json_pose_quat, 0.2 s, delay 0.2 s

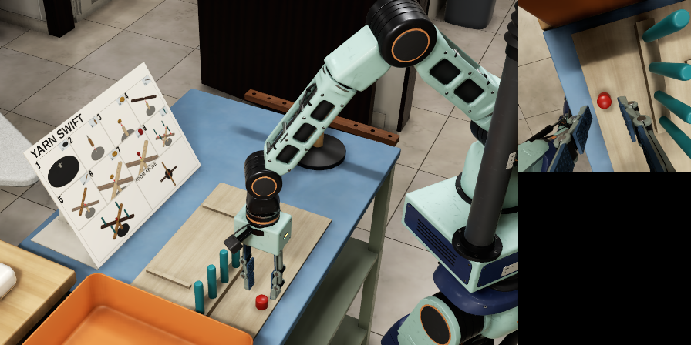R 147 456 71, 0 0 -100, 82 58 0, 45. Base. Camera -788 954 1191, 70 -36 -62, -46 -89 1
{"arm": {"position": [0.147, 0.456, 0.071], "rotation": [0.000, -0.459, -0.888, 0.002], "gripper": 0.045}, "base": [0.000, 0.000, 0.000]}

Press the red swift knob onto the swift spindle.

{"arm": {"position": [0.147, 0.457, 0.042]}}
